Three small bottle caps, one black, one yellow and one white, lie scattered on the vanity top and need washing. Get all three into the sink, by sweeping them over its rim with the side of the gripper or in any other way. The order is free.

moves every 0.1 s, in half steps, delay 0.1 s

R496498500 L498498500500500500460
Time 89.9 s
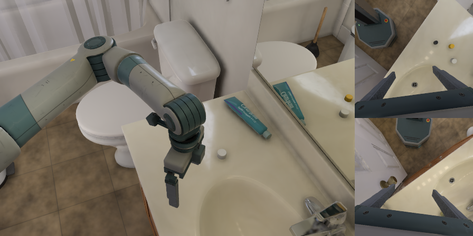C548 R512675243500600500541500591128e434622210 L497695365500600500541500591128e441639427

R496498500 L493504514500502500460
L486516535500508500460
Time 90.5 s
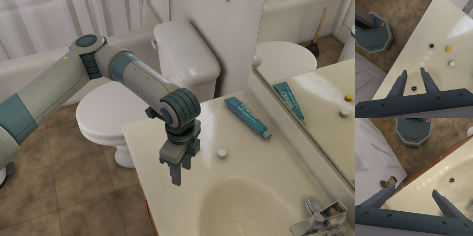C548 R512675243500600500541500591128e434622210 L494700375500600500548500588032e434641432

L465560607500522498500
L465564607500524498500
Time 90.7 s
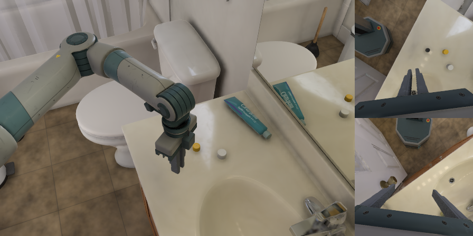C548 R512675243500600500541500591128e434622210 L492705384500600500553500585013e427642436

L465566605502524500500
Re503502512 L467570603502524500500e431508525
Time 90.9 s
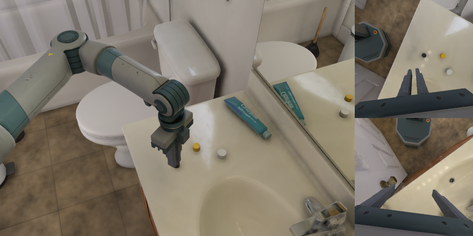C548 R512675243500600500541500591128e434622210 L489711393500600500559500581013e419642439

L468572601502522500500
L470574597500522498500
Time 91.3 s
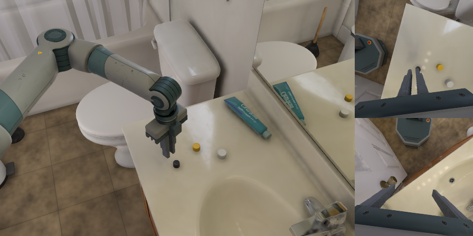C548 R512675243500600500541500591128e434622211 L484723409500600500569501572013e408643443

L484540547
L489522526
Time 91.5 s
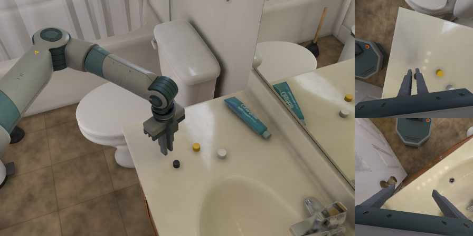C548 R512675243500600500541500591128e434622211 L482728415500600499573500569013e404643444

hold
hold
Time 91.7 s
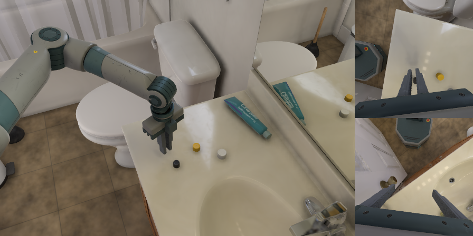C548 R512675243500600500541500591128e434622211 L482730417500600499574500568013e403643444

hold
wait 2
L496496498
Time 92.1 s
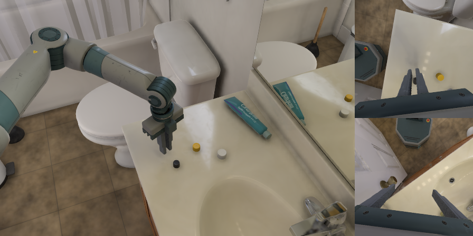C548 R512675243500600500541500591128e434622211 L481730417500600500574500568013e402643444

L496494498
hold
hold
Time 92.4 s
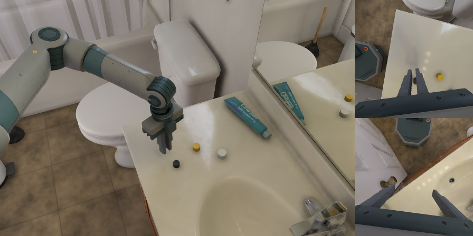C548 R512675243500600500541500591128e434622211 L481730417500600500574500568013e402643444

hold
L498502498
L502522496500502500500
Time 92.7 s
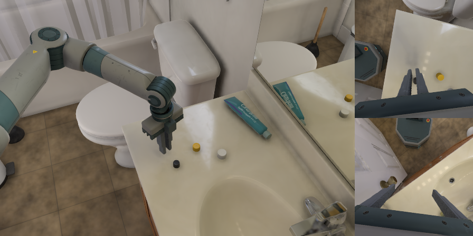C548 R512675243500600500541500591128e434622211 L481730417500600500574500568013e402643444

L506544492
L517548481
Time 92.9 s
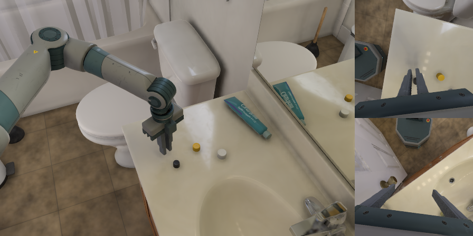C548 R512675243500600500541500591128e434622211 L481731417500600500574500568013e403643444

L527538467502500500500
L540520454
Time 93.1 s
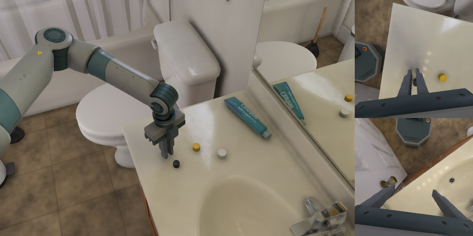C548 R512675243500600500541500591128e434622211 L483735416500600500574500567013e405643443

L549506442
L559500433
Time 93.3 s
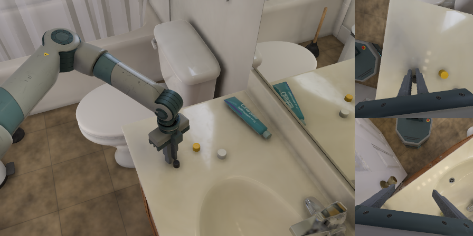C548 R512675243500600500541500591128e434622211 L486738413500600500574500567013e410643442

L565498423
L572498417
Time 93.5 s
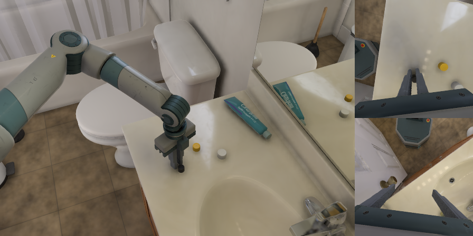C548 R512675243500600500541500591128e434622211 L492738406500600500574500567013e416643440

L574496413
L574496415
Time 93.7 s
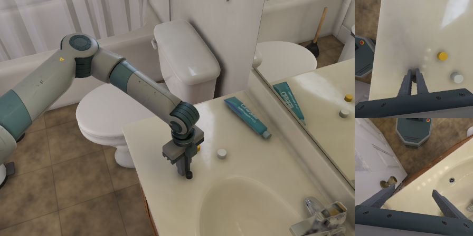C548 R512675243500600500541500591128e434622211 L496738401500600501574500567013e424644437

L574496413
L574496415e595504440
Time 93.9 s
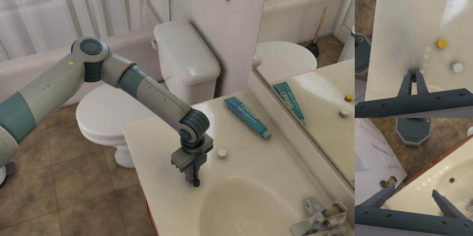C548 R512675243500600500541500591128e434622210 L503738394500600501574500567013e432645433

L572496415e593498436
L565488425e579498439
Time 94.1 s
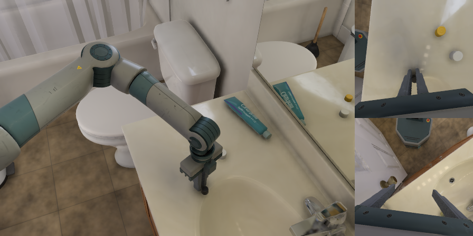C548 R512675243500600500541500591128e434622210 L511738385499600500574500567013e439645429

L553476438
L529454467
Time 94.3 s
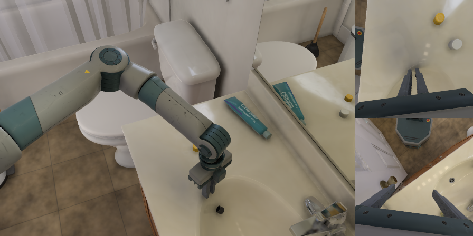C548 R512675243500600500541500591128e434622210 L515738381500600500574500567013e446645423

L508440498500502500500
L488446542500506500500
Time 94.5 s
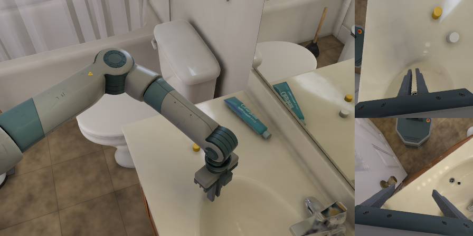C548 R513675243500600500541500591128e434622210 L519734377500600501574500567013e450645421

L475464575500510500500
L467486607500514500500
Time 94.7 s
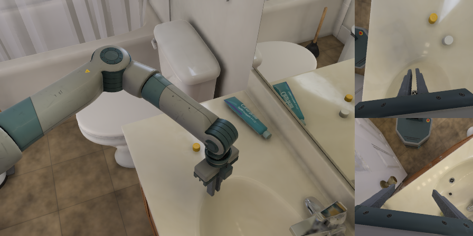C548 R512675243500600500541500591128e434622210 L519730378500600501575500566013e448644422

L463496622500518500500
L460500630500518500500
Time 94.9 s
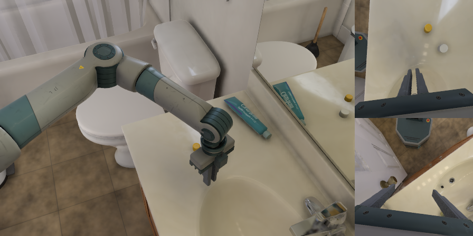C548 R512675243500600500541500591128e434622210 L516729389500600500578500563013e443644426

L458500632500518500500
L458500634500518500500
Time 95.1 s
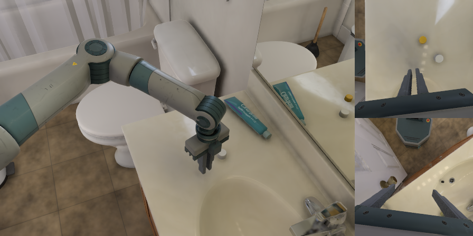C548 R512675243500600500541500591128e434622210 L513729400500600500581500558013e437644430

L458500634500518498500
L460500634500518498500
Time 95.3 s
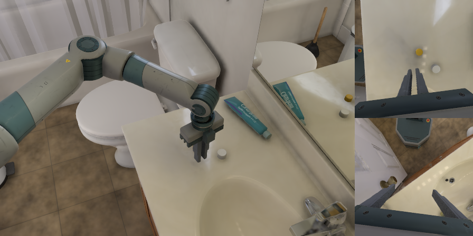C548 R512675243500600500541500591128e434622210 L509729411499600500584501554013e431644434

L462500630502518498500
L467500615502516500500e461504514
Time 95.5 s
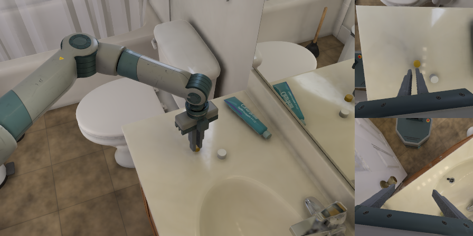C548 R512675243500600500541500591128e434622210 L506730422500600500587500550013e425643437

L472500591502514500500e474506509
L480498555e484508503
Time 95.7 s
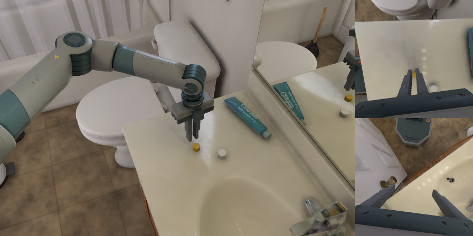C548 R512675243500600500541500591128e434622210 L504730432500600500589500545013e421643438

L489496528
hold
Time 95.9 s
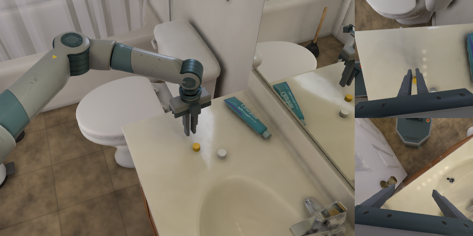C548 R512675243500600500541500591128e434622211 L502730437500600500590500543013e419644439

hold
hold
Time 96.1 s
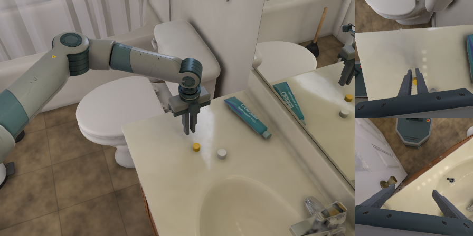C548 R512675243500600500541500591128e434622210 L502730437500600500590500543013e418644439

hold
L500522496
L502544490
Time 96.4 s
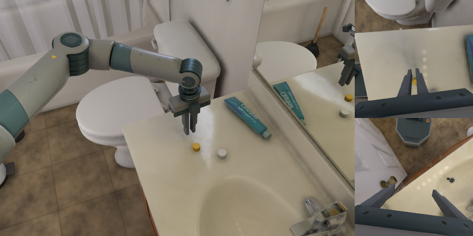C548 R512675243500600500541500591128e434622210 L502730437500600500590500543013e418644439

L509550476500498500500
L516538461
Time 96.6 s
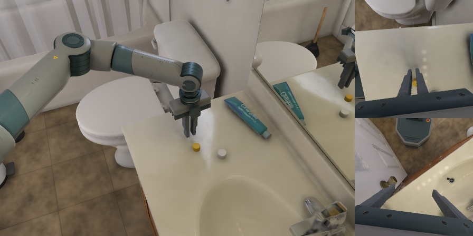C548 R512675243500600500541500591128e434622210 L502734436500600500590500543013e419644439

L524518445
L529506431
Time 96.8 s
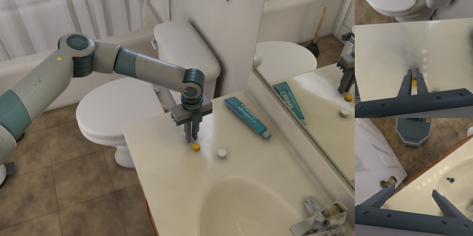C548 R512675243500600500541500591128e434622210 L504738433500600500590500544013e422644438

L536498418
L540498406
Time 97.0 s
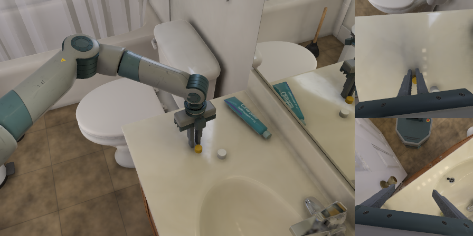C548 R512675243500600500541500591128e434622210 L507738428500600500590500544013e425645437

L544498400
L545498398
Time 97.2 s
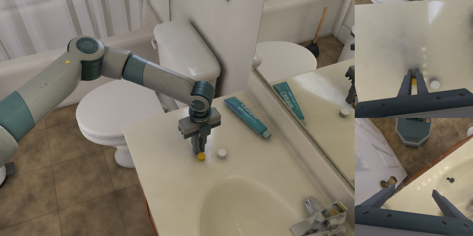C548 R512675243500600500541500591128e434622210 L510738420500600501590500544013e429645435

L547496396
L545496398
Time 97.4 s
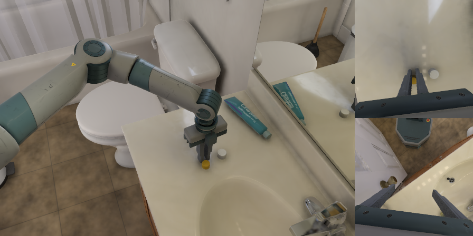C548 R512675243500600500541500591128e434622210 L515739411500600501590500544013e434645432

L545496398
L545496398e572498447
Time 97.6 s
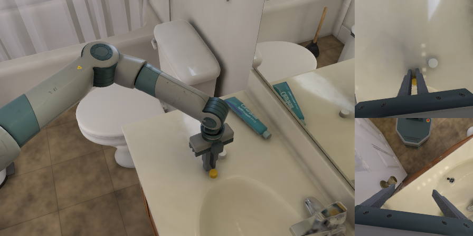C548 R512675243500600500541500591128e434622210 L519738403500600500590500544013e439645428

L544494402
L540486410
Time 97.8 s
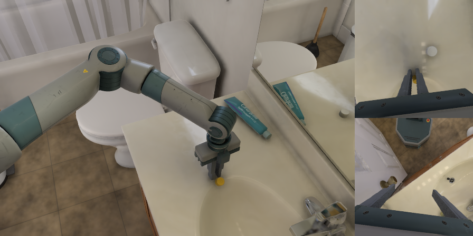C548 R512675243500600500541500591128e434622210 L522739395500600500590500544013e445645425

L527468435
L515448467
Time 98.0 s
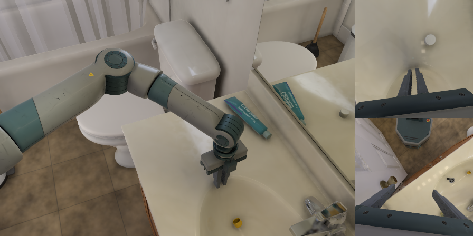C548 R512675243500600500541500591128e434622210 L526738387500600501590500544013e450645420

L504444510498504500500
L496452548498506500500
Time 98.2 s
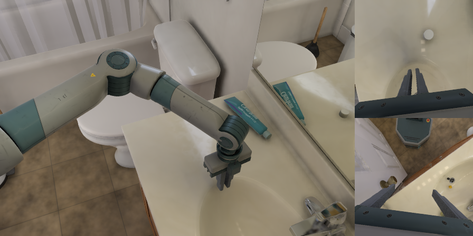C548 R512675243500600500541500591128e434622210 L528733385500600501590500544013e452644419

L494470586500510500500
L493486612500512500500
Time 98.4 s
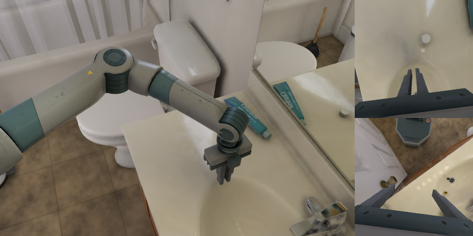C548 R512675243500600500541500591128e434622210 L527730389500600500591500542013e451643420

L494498628500516500500
L494502636500516498500
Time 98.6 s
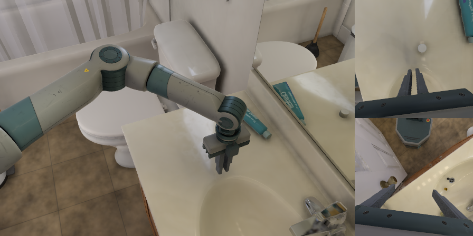C548 R512675243500600500541500591128e434622210 L527729399500600500592501538013e448643422

L494502636502516498500
L492502632502514498500
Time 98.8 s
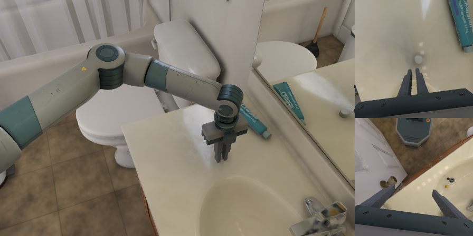C548 R512675243500600500541500591128e434622210 L527729407500600499594501535013e445644425

L493500616502512500500
L494498594502510500500
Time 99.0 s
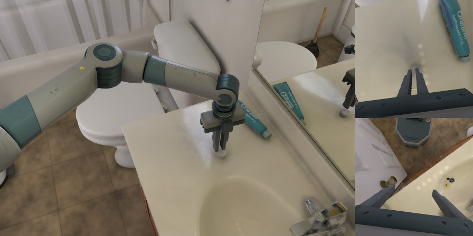C548 R512675243500600500541500591128e434622210 L526730421500600500595500530013e443644426

L495498558
L497498528500504498500
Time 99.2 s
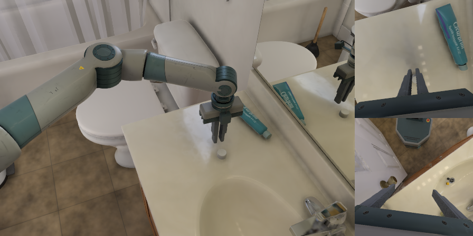C548 R512675243500600500541500591128e434622210 L526730429499600500596501527013e442645426

hold
hold
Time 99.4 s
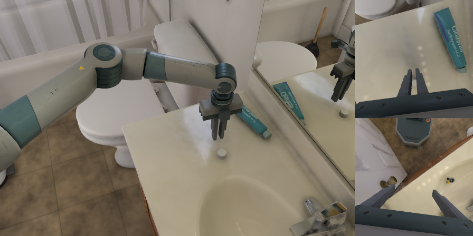C548 R512675243500600500541500591128e434622210 L526730431500600500596500526013e442645427

L498496500502500500500
hold
